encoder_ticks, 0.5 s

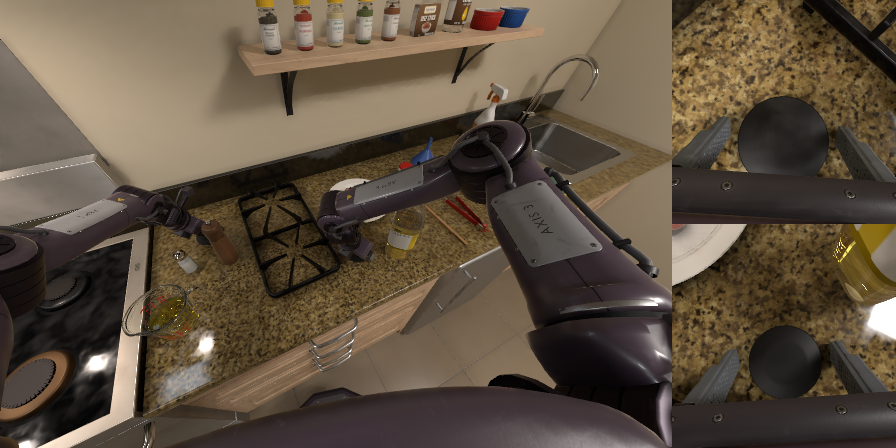R joints 96 13 -129 86 -66 -15 32, 542 -158 925, 30 -32 -90, -74 -68 0, 90. L joints 84 33 -121 43 -33 26 -97, 708 329 925, 37 -25 -90, -57 -82 0, 104. Torso joints 836. Base. Head -10 49. Camera 134 -12 1544, 65 -12 -75, -17 -98 0
3139,2199,583,3031,1293,1882,2412,90,3001,2427,673,2538,1673,2344,949,104,836,0,0,2048,1934,2602

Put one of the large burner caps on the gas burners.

3139,2198,583,3030,1292,1883,2413,83,3000,2422,671,2531,1671,2347,949,97,836,0,0,2048,1932,2602
